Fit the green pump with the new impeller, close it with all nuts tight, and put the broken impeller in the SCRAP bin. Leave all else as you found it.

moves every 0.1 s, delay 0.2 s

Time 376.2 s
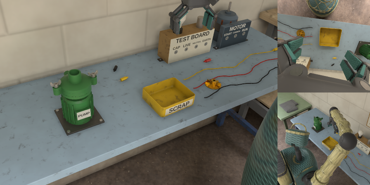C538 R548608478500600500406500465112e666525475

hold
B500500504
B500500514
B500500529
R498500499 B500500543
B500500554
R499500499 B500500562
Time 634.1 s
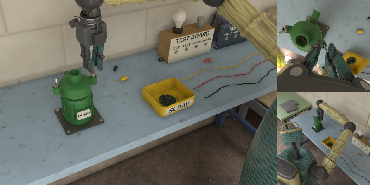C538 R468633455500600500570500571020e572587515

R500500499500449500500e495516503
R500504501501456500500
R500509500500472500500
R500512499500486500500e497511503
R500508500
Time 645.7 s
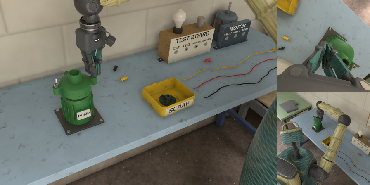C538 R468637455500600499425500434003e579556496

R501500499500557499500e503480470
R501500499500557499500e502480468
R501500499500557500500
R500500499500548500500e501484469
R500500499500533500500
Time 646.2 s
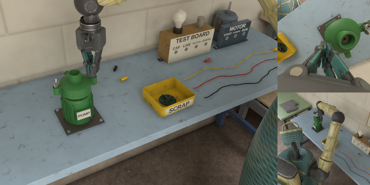C538 R468637455500600500407500536003e581544480

R500500499500523500500
R500500499500519500500e500495488
R500500499500518500500
R500500499500519500500
R500500499500519500500
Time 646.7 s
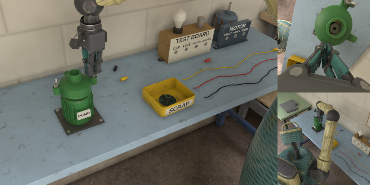C538 R468637455500600500440500580003e581539469

R500500498500519500500
R500500498500519500500e499494474
R500500498500518500500
R500500498500518500500e498496477
R500500498500519500500e497495469
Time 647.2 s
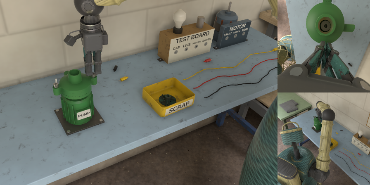C538 R468637455500600500472500596003e581536458

R500500498500515500500e497496466
hold
hold
hold
R500500500
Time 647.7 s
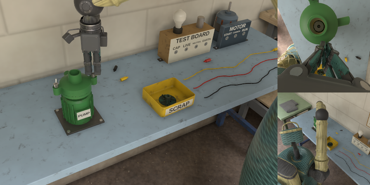C538 R468637455500600500496500600003e580534445

hold
hold
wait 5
R500500500500500500514
hold
hold
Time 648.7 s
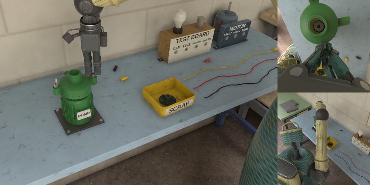C538 R468637455500600500495500600003e579534445

hold
R500498500500498500500
R500492499500491500500
R500487498500480500500
R501491499500464500500e505502528
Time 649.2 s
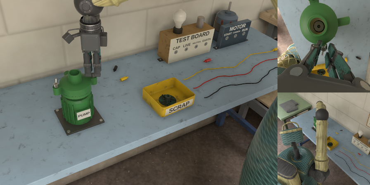C538 R468637455500600500494500600020e580534446

R500497501500451500500e503506539
R500501502500446500500
R500500500500446500500e501511541
R500500499500446500500
R500500501500446500500e499516538
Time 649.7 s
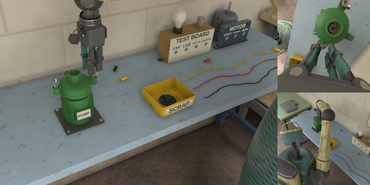C538 R468634455500600500430500572020e582535460

R500500500500445500500
R500500500500445500500e498519535
R500500500500446500500
R500501500500446500500e496520531
R500500500500446500500
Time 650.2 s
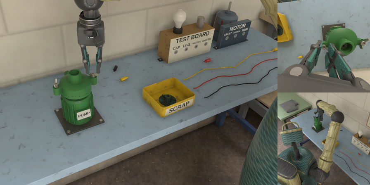C538 R468633455500600500403500476020e582544481

R500500500500446500500e496522526
R500500500501446500500e495524525
R500502500501450500500
R500508500500466500500
R500512499500484500500
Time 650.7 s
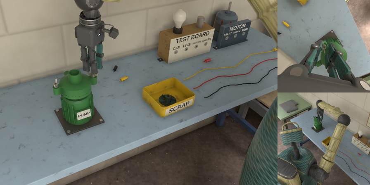C538 R468633455500600500471500404020e580556496

R500509499500494500500
hold
hold
hold
R500500499500501500480
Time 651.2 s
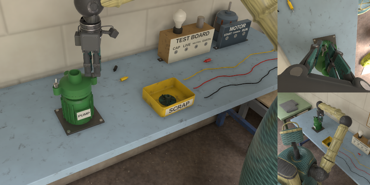C538 R468637455500600500505500400020e579560500

R500500499500502500500
R500500499500508500500e499499498
R500500499500515500500
R500500499500519500500
R500500499500519500500
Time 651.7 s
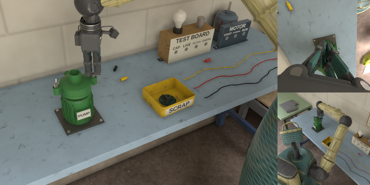C538 R468637455500600500499500400003e579560499

R500500499500515500500e500496496
R500500499500510500500
R500500499499508500500
R500500499499508500500
R500500499501498500500
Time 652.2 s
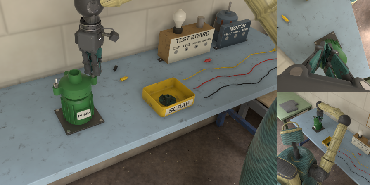C538 R468637455500600500473500404003e579557496

R500500499501495500500
hold
hold
hold
R500500499499499500514
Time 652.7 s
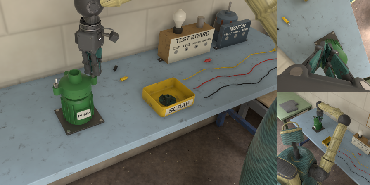C538 R468637455500600501471501404003e579556496

R500498499
R500487500
R500475500500499500540e505495499
R502471500500499500540
R503475500500500500540
R508479499500500500540
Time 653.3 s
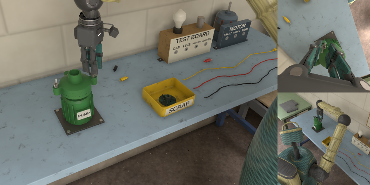C538 R468632455500600500472500404032e580555496

R515481498500500500540
R525481497500500500538e521488507
R532479496e527486509
R534478496e528485508
R531480496
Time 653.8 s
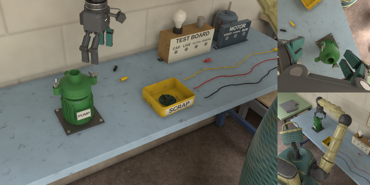C538 R475620454499600500472500404112e588549496

R524485497
R518488498
R510493498
hold
hold
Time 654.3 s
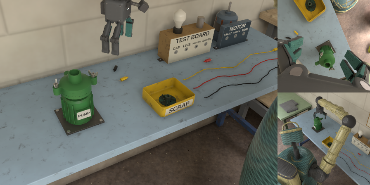C538 R489610452499600500472500404111e601542499

hold
hold
hold
hold
hold
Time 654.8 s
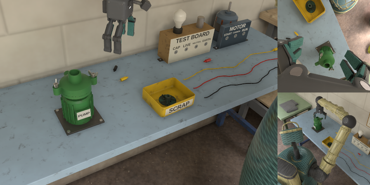C538 R490610452500600500472500404111e602542498

hold
R500500500
hold
hold
hold
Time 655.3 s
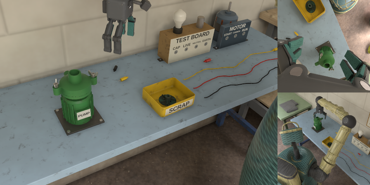C538 R490610452500600500472500404111e602542498

done
